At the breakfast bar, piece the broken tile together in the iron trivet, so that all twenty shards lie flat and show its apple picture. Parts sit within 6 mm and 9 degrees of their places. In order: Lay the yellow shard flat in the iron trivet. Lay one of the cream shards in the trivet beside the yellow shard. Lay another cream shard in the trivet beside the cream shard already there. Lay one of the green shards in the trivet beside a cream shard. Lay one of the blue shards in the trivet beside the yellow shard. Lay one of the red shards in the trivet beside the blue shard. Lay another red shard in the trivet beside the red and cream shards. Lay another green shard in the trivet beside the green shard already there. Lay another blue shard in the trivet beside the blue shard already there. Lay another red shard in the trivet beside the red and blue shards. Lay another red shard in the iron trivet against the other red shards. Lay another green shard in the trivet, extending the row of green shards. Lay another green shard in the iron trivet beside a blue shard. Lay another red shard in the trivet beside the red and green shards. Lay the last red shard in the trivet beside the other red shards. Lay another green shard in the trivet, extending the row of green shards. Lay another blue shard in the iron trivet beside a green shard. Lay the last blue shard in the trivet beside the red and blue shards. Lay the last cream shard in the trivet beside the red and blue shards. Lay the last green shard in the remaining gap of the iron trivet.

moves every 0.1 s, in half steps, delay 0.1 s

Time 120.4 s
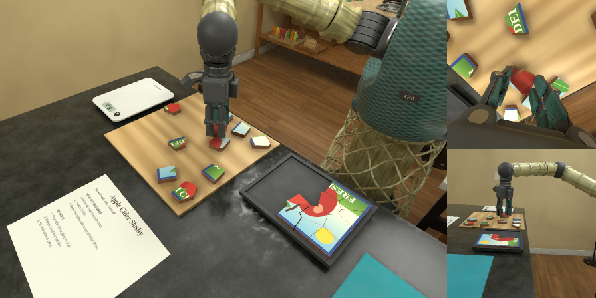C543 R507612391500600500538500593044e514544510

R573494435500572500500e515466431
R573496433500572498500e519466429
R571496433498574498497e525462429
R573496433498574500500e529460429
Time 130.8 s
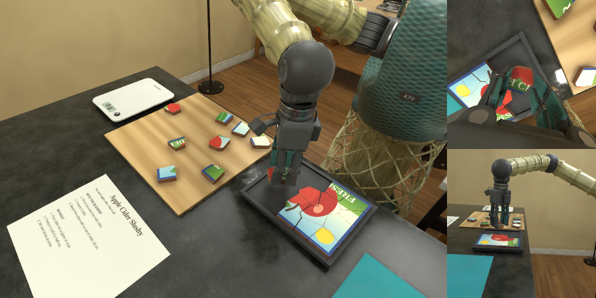C543 R542611356499600500487500599044e520540473

R566502507500422498500e498510492
R566502509500422500500e498512490
R564504509500426500500e497512488
R552510506500440500500e499510488
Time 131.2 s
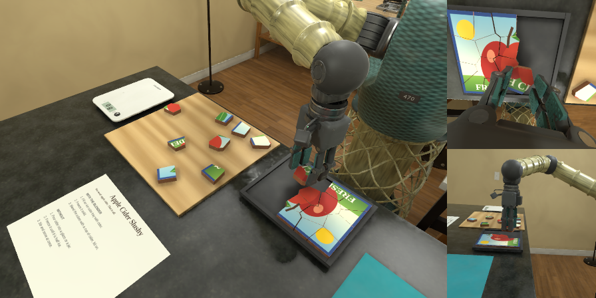C543 R554611357500600500440500580044e519542471

R536512504500458500500e500510490
R518512503500478500500
R506508502500492498500
hold
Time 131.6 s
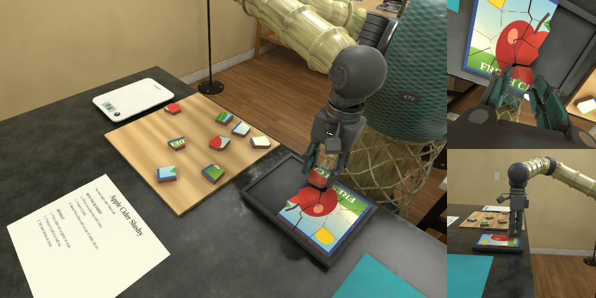C543 R559614358500600500425500566044e519543470

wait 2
R502500500
R502502500
R502506500
R502508500
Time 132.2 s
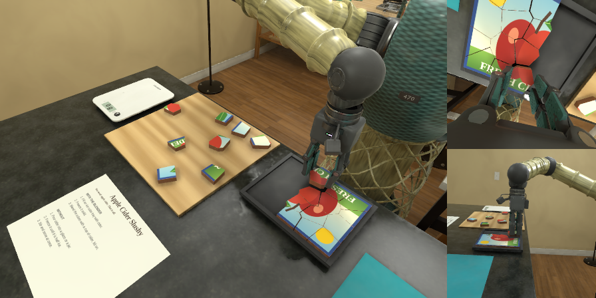C543 R560614358501600500425501567044e519544470

R502510500
R500510500
R500510498
R504506496
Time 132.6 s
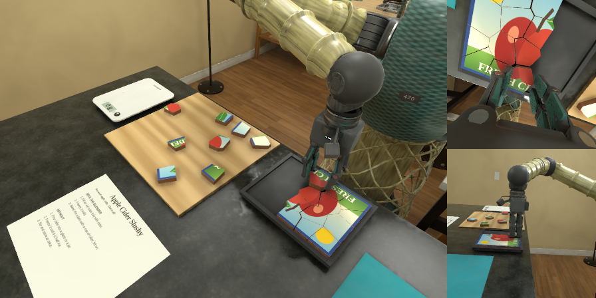C543 R560617358501600500425501567044e519544470

R508502494
hold
hold
hold
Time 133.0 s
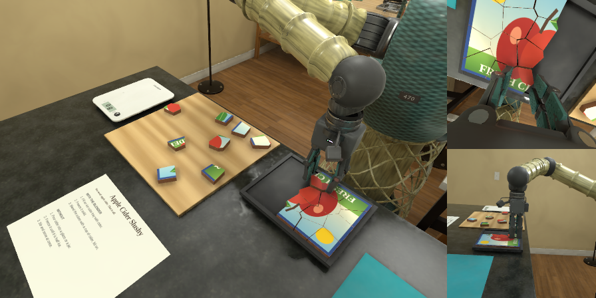C543 R561617357501600500425501567044e519544469

R500500500500500500510
R502500498500500502508
hold
hold
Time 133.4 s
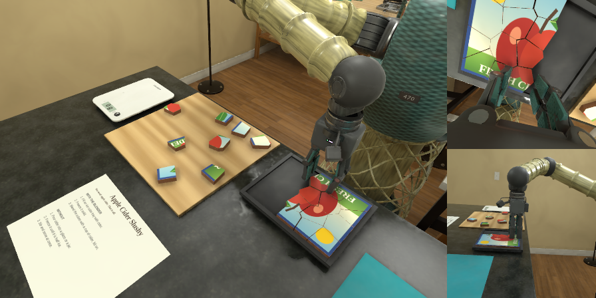C543 R561617357500600500425500567052e519544468

hold
hold
R496484506500504500500
R487472515500510500500
R462470542500526500500e486494553
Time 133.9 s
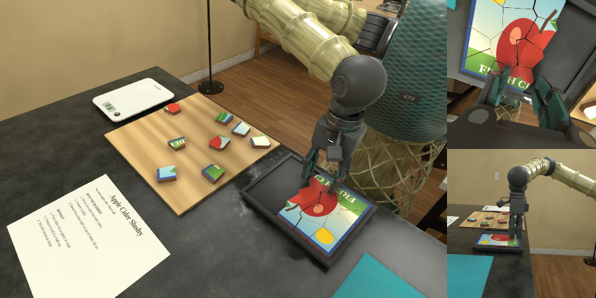C543 R560615357500600500427500568052e519542470

R437480569500546498500e476500585
R422488586500556498500e475502603
R420492590500558500500e479506605
R422496588502558500500e483510605
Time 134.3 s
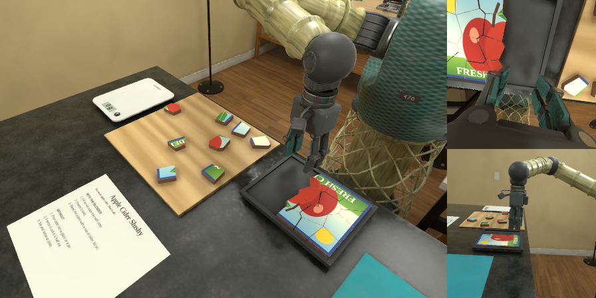C543 R546611373500600499454501589052e515543491

R422498586502558500500e487512603
R420500588502558500500e489516603
R418500590500558500500e493520600
R418500588500558500500e497524598
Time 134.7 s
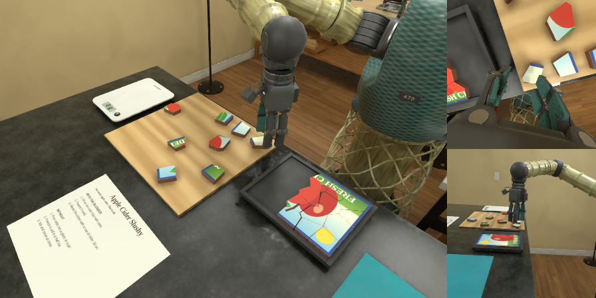C543 R527611395501600499501501600052e513547514

R420502588502558500500e500526594
R422504588502558500500e502532590
R426508584502556502500e504534584
R443512563502542502500e503530560
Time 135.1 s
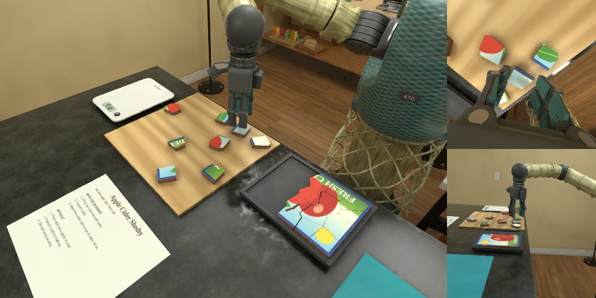C543 R511613414501600499543500590052e513554534

R464514538502526500500
R483512515502512502500
R496508504500504502500
hold
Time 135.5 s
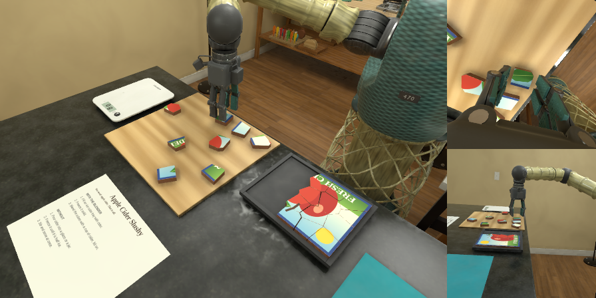C543 R506615419500600500554500584052e514557539

hold
R502500498
hold
hold
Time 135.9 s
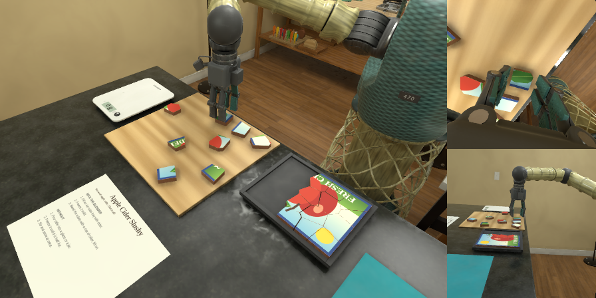C543 R506616419500600499554500584052e514557540

hold
R502508500
R502516500
R502516500
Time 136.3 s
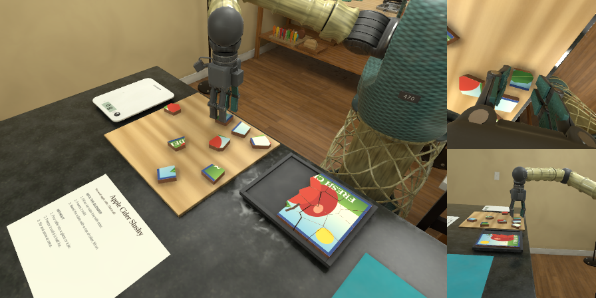C543 R506617419500600499554500584052e514558540

R502512498
R502508498
hold
hold
